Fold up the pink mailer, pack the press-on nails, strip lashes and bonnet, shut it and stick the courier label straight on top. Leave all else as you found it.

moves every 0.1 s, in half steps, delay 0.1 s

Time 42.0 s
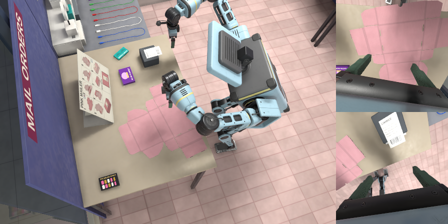C565 R511865548500600501487499599110e574805591 L507871443500600500514500401110e555828384

hold
R500494500 L500494500e496514499
R500478500e506476497 L500478500e489530503
R500460500e507460496 L500460500e486530509
R501448499e508452494 L500450500499500501500e489520515
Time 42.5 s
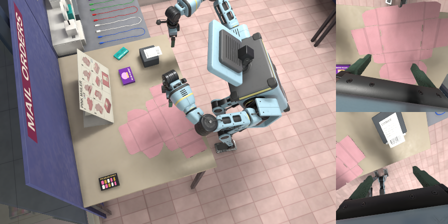C565 R511862548500600500487500599110e575803591 L507868443500600500514500401110e554831385

R501448499e507452493 L500448500e492512520
R500456500500500500500e504456496 L500456500500500500500e494510521
R499468501e501458499 L500470500e498504517
Re499470499 Le500500508
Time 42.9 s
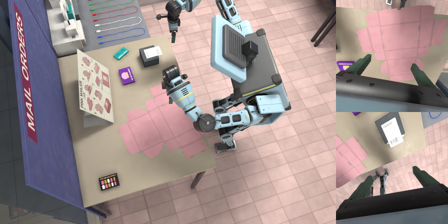C565 R511851547500600500487500599110e576793589 L507857443499600500514501401110e552834389

R500500500
hold
hold
L500496500500500500500
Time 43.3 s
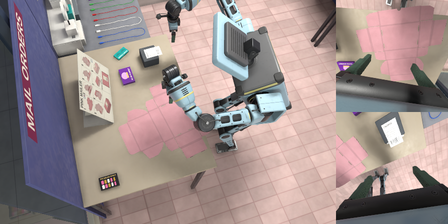C565 R511851548500600500487500599110e576790589 L507857443499600500514500401110e552834390

hold
B499503498
B498508494
B497516488
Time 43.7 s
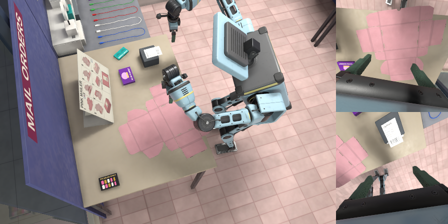C565 R511851548500600500487500599110e576790589 L507857443500600500514500401110e552834389

B495523483
B494529479
R500498497 B494532476
L500500500 B494533475
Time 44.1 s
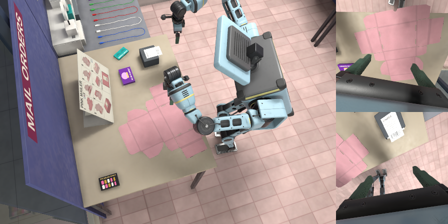C565 R519851544500600500493500600110e585790583 L509857440499600500508500400110e551834385

B493532475
B494529478
B495525481
B496519486
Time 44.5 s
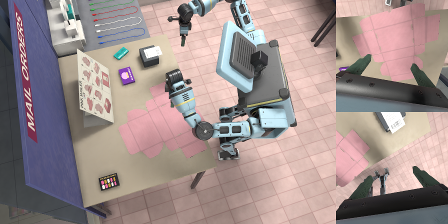C565 R529850539500600500500500600110e597790574 L512857437499600500501500400110e549834379

B497512491
hold
hold
hold
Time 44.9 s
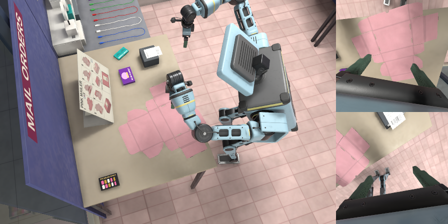C565 R532850538500600501502499600110e602790569 L512857435499600500499500400110e548834376

hold
hold
hold
hold
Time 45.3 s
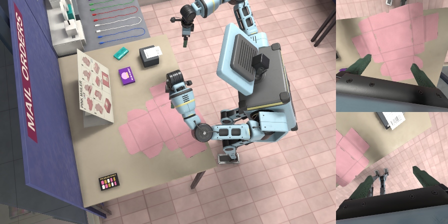C565 R531850538500600500502500600110e602790570 L512857436499600500499500400110e548834376

R503504500497500503492 L499502501502500504492
R523518496481504512500e546516535 L489508506508498527500e504490463
R545534493464508524500e589544566 L476516511513496550500e512480434
R556542487454508528492e603584583 L475518512516496562490e513494430
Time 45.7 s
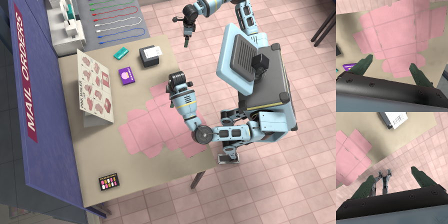C565 R534853538494599491504509600102e606791573 L510858437486599504500504400102e549833373

R550548470451504523500e585600574 L475522515522498562500
R537552452453498519500e561596552 L474524514526500557500
R532552445454496514491e552610543 L473526511527500553490e518538443
R530546454461498510500e537614534 L483522509523502543500e514534456
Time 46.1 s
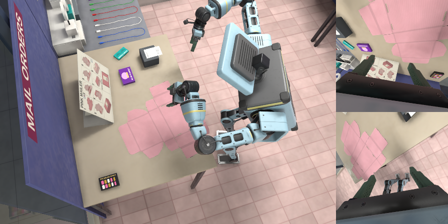C565 R544864530477588458501544590087e624810588 L505863440445582518496519402085e552836359

R523534467470498505500e523582519 L492510509518504531500e512528470
R517530473476498502500e517542508 L493510507515502522500e511528477
R513528474477498501500 L493510504513502521500e511518477
R513528474479498499500 L494510503513502521500e511518477
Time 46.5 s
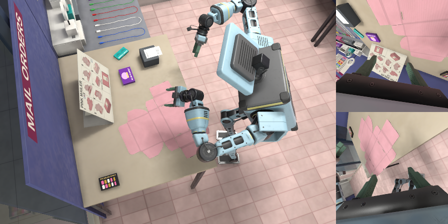C565 R549871522475575439498563578085e631827592 L502865441429564529489530405082e555843352

R516530477479500499500 L496510504513502521500
R516530474475500501492e510482498 L496510504515504522491
R523544461462504500500e506498500 L497512506521506530500
R529558448450508497500 L500512503527508539500
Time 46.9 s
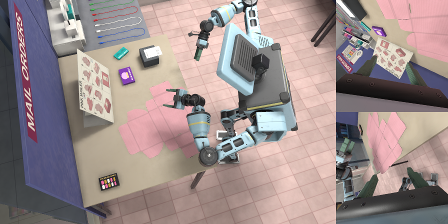C565 R553878516475562426498576565077e633825592 L502868442420548537481538409074e557848347

R527552454453510497500 L503510503525508535500
R515530475473506500500 L503506503515504519500
Re506520503 L500500500504502507500
hold
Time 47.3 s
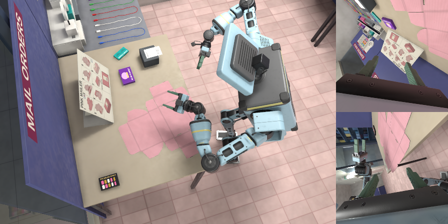C565 R557887509471541413502591542077e633832593 L502870443415526546469545416073e562861342

Re504510501
L500502500
R500500500e504512501
Re504514501
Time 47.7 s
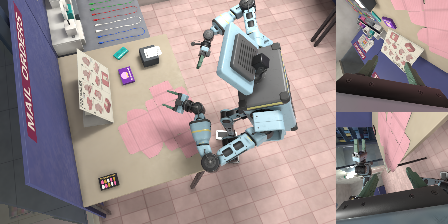C565 R557887509471541414502591542077e634834593 L502870443415526546469545416073e563861342

hold
Re504508501
hold
Re506510500 Le500502500
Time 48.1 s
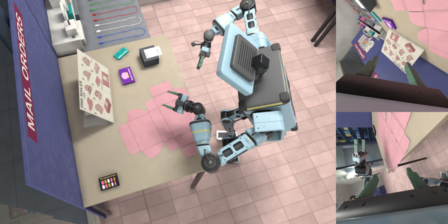C565 R557887509471541413502591542077e635836593 L502870443415526546469545416073e562861342

hold
hold
Re503510500 Le501500501
hold
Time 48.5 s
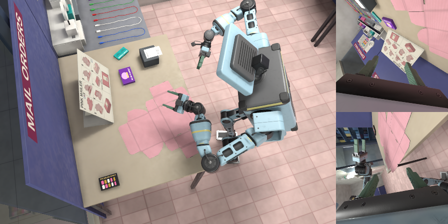C565 R557887509471541413502591542077e635837593 L502870443415526546469545416073e562861342

hold
Re506512500 Le500500500
hold
hold
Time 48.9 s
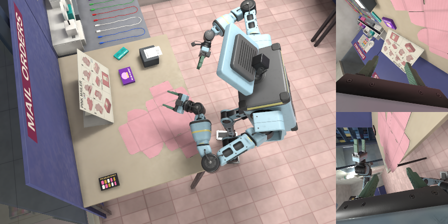C565 R557887509471541413502591542077e636839593 L502870443415526546469545416073e563861342

Re506512500 Le500500500
hold
Re507510498
hold
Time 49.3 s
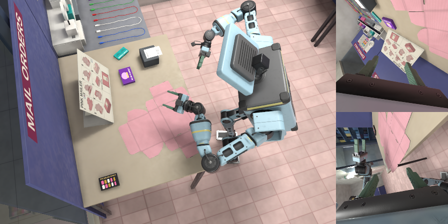C565 R557887509471541413502591542077e637841593 L502870443415526546469545416073e563861342

R503506494496502499492e503512497 L500500500502500504492
R509520476483506498500 L503500500508504512500e512518490
R513528463473510500500 L508504500512506519500
R512528470477510498500 L510502498515506525500
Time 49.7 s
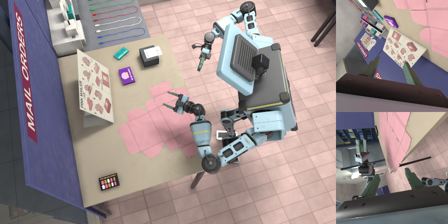C565 R559889505469534411504594534069e637843593 L502869443414519548464546419065e564863342

R507516487490506499500 L510504498514506524500
R500504497 L507502498508506515500
hold
R500500500 L500500500501500501500
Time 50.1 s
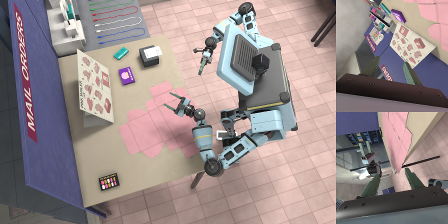C565 R560892502465527410505596527069e635845593 L504870443415504553455546424065e569871339

hold
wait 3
R501502499
R503504497501498499500
R503506497504496498500
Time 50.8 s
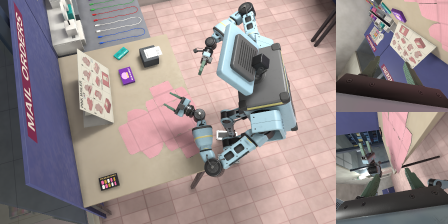C565 R560892502466527410505596527069e635845593 L504870443415503552455546424065e569872339

R506508497504496498500
R507510496504496498500
R507512493506494500500
R508512491508492500500
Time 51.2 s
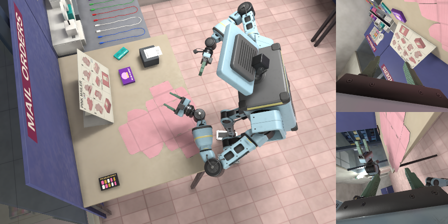C565 R561894501468530410505595530069e634844593 L504870443415503552455546424065e569872339

R510514490508492500500
R511516488507490498500
R514518485508488497500
R515520484510488498500
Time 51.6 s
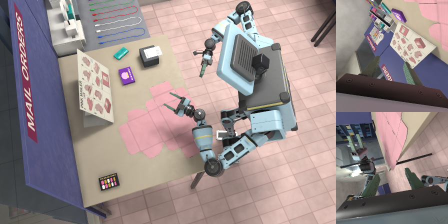C565 R563897499474535410504593536069e630843593 L504870443415503552455546424065e569872339

R515520481508488500500e474496495
R516522480507486498500e470502497 Le499494499
R518522475507484498500e469506495
R520524472507484498500e464508494
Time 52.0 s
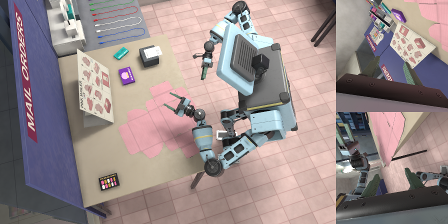C565 R566901495483541410501591542069e624842593 L504870443415504552455546424065e569871339

R522524468506484500500e464510494
R521520465506484500500e466516493
R524520462504484501500e466522490
R526520461501484501500e467528488
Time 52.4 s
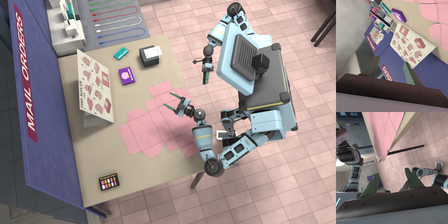C565 R571906489494545411496589546069e616845591 L504870443415503552455546424065e569871339

R525518458500484500500e467530488
R525516455497486500500e470536485
R525514452496486502500e473540485
R525512450496488502500e475546482
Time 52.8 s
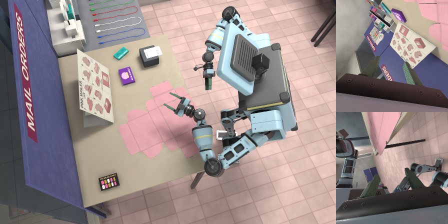C565 R576910479504545411490589545069e609851588 L504870443415503552455546424065e569871339

R525508447493490502500e481552482
R525504447490492502500e488554481
R525500447489494500500e494558478
R521496448487496502500e499558477
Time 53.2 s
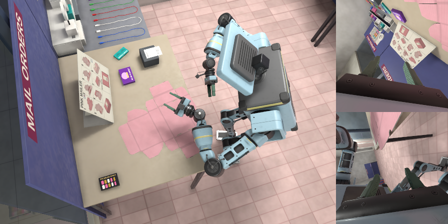C565 R582912468511540409485591539069e604862584 L504870443415503552455546424065e569871339

R518496448487498502500e506564476
R515492449486502500500e513566474
R511488453486504500500e522564474
R508486456486508500500e527562474
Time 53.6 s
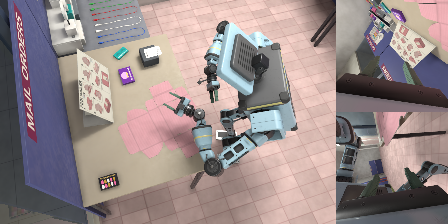C565 R586911457512532406484594530069e605876579 L504870443415503552455546424065e569871339

R504486460484510499500e533560473
R499488466484512499500e537556472
R493488472487514499500e544552470
R491488475489516498500e550550470
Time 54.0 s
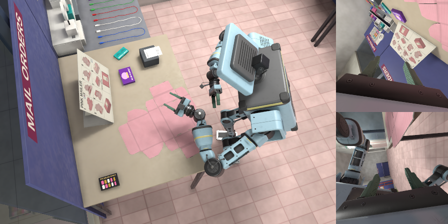C565 R587908448506521402486597520069e612888573 L504870443415503552455546424065e569871339

R488490481489518498500e553546470
R484492488490520496500e556540473
R480494495491522495500e557536474
R480498501491522495500e560532474
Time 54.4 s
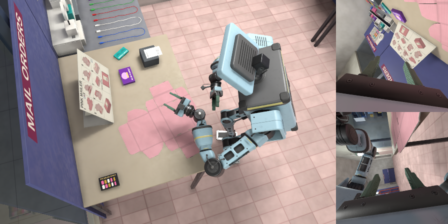C565 R584905444494513401490599514069e623898567 L504870443415503552455546424065e569871339

R480504504494522495500e560526474
R479506508496522493500e560520474
R479508513497522494500e559516475
R481512518497522494500e557514477
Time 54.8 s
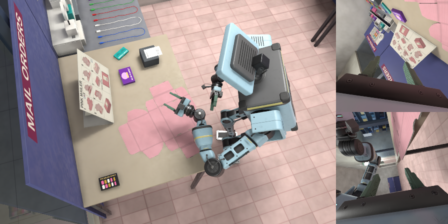C565 R580905445478509403497599510069e636904561 L504870443415503552455546424065e569871339

R482512519498520493500e554510477
R484514520500518492500e550506478
R487516520501518493500e549502480
R488518522501518496500e545502481
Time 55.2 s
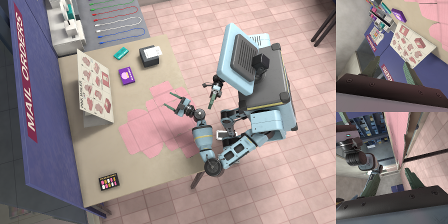C565 R576908449465509407503600509069e647906556 L504870443415503552455546424065e569871339

R491516522501516496500e540500483
R492514520503514494500e535500486
R494512519503512494500e529498486
R495512514501510496500e525498488
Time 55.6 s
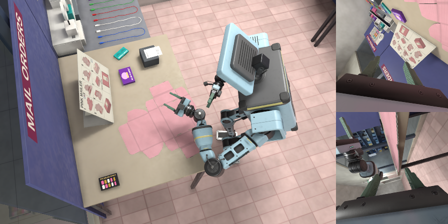C565 R574911453454512412508599509069e656906553 L504870443415503552455546424065e569871339

R498510511500508497500e519498491
R496508510501506499500e514498494
R499506507e510498495
Re506500497
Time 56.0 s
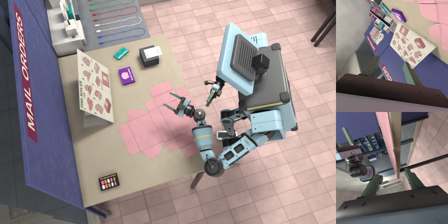C565 R573913456449514415511599510069e660906551 L504870443415503552455546424065e569871339

hold
hold
hold
R507514469497504497471 L513514501487520529460
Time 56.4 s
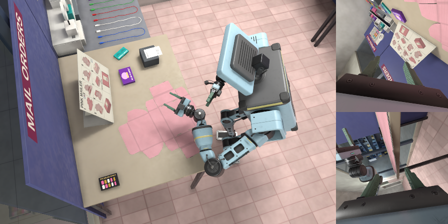C565 R573914456449514415511599510069e661906551 L504870443415503552455546424065e569871339

R515526443494508497500 L530530503472538556460
R513520454496506499500 L540542499462542561460
L538542500458540557460
L535550503445540553472
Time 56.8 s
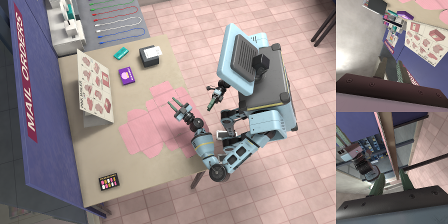C565 R575917448446512417513599506040e665909542 L511876443433489573426509433021e576876333

L537558502431540553500
L535558497424540555500
L534556496421542552500e481446482
R500500500 L534556496419546545500e467432491
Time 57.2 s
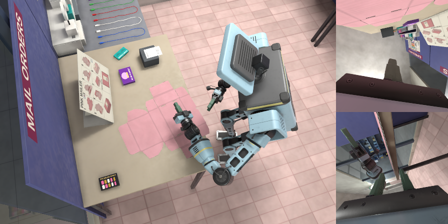C565 R575917448446512417513599507040e665909542 L518888443458510590419451468000e581875328

L534558493418548541500e460430501
L535562492416548537500e454434517
L531566488415546533500e449438531
L525566482411538531500
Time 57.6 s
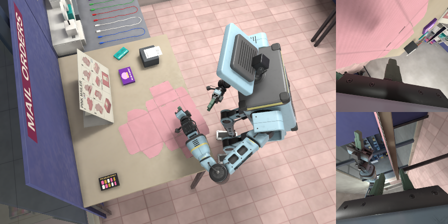C565 R575917448446512417513599507040e665909542 L525901441480556581438429534000e573861329

L519564480409528533500
L512542484434516526500
L505518494469506512500
hold
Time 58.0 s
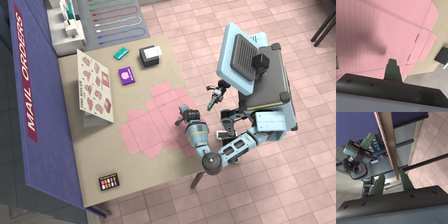C565 R575917449446512417513599506040e665909542 L528912438477586545461449577000e562852339

hold
hold
hold
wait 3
L500520500
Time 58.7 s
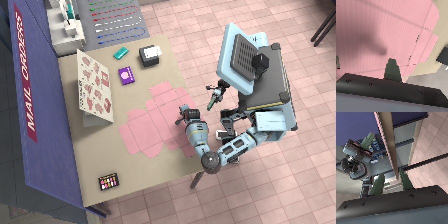C565 R575917448446512417513599507040e665909542 L529912438477587544461450577000e561851340

L501536499
L501534499
L499520499e500504500
L500510500
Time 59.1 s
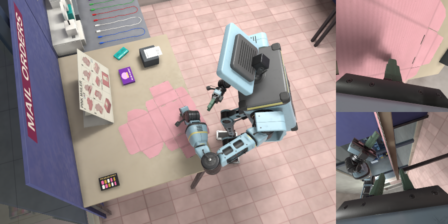C565 R575917448446512417513599507040e665909542 L529918437477587544461450577000e562855341

hold
hold
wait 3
L500500497
hold
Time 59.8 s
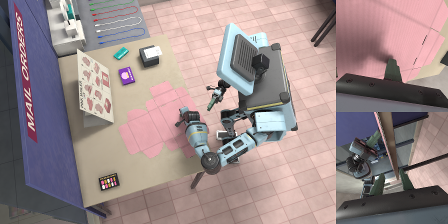C565 R575917448446512417513599507040e665909542 L529919437477587544461450577000e562854341

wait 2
L499502501
L497504503
L499506504
L499508504
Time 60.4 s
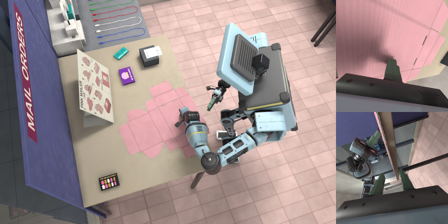C565 R575917448446512417513599507040e665909542 L528919437477587544461450577000e562855341

L506510505
L522508509
L537510513
L542512514
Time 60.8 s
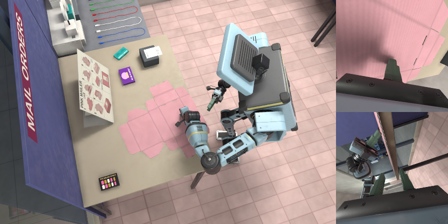C565 R575917448446512417513599507040e665909542 L530919438476586544461450577000e562855341

L534512513
L520512508
hold
hold
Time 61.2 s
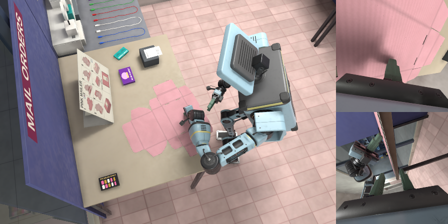C565 R575917448446512417513599507040e665909542 L535919440476586544461449577000e562857342

R475504485 L506486503
R452508472499502501494 L501464496503502497510
R447510469497502503500 L476450464517504505500e531472444
R452510475497500503500 L454454429530504512520e562474407
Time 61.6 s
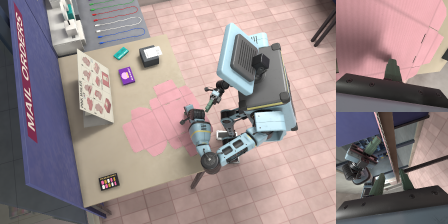C565 R570918446446512417512599506035e661912537 L536916440477586545461449577000e562856341

R461508480497500506500 L443456409536504514500
R470506485497500506476 L443458409537506513510
R484504493497500506500 L446458417534506513500
R496504499497500506500 L452462428532504513500
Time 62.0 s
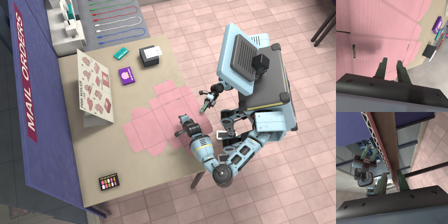C565 R561920441445508417508600504020e652916534 L525906423472571565469429564030e577851322

R500504500497500506490 L454464429529504513510e558536467
L455466428529504513500e554552477
L455466425530506512510
L450462418533506512500
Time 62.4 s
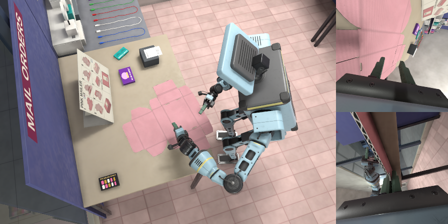C565 R561920441445504417504600502003e648916538 L515898407469552580478415547040e590857314

R500502500 L446456411536506514510
R500484500499500501500 L446454408537506516500
R500460500496500507500 L446454408539506514510
R503444494496504510500 L446454408539506514500
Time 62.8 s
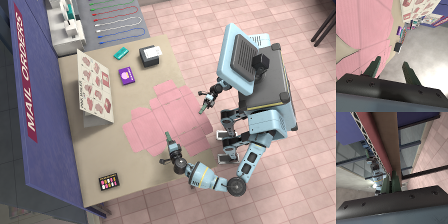C565 R561919441445503417504600502003e648916538 L504889388468527591488404525060e594864314

R504438487496510510500 L450458413536506514500
R509432476495520512500 L467470442523504511500
R512432467495526512500 L488488478510502504500
R508452474496520507500
